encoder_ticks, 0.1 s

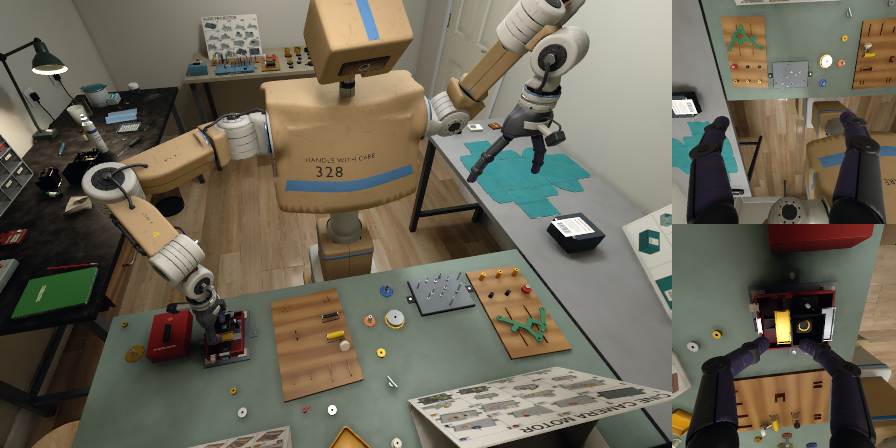R joints 95 60 -113 107 -72 -3 -38, 326 -406 103, -3 -1 -100, -99 10 3, 34, tips 0 -25 146, 0 26 147. L joints 166 27 -130 104 -84 61 -124, 298 281 478, 0 0 -100, 0 -100 0, 126, tips 0 75 146, 0 -74 147. Torso joints 583. Base. Camera 773 -179 888, -69 13 -71, 20 98 -1
3125,2735,758,3268,1225,2014,1611,34,0,-25,146,0,26,147,3934,2356,567,3236,1090,2746,634,126,0,75,146,0,-74,147,583,0,0,2048

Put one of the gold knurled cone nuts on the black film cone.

3115,2642,757,3109,1253,2062,1678,21,0,-17,144,0,14,144,3934,2356,568,3237,1089,2747,634,126,0,75,146,0,-74,147,583,0,0,2048
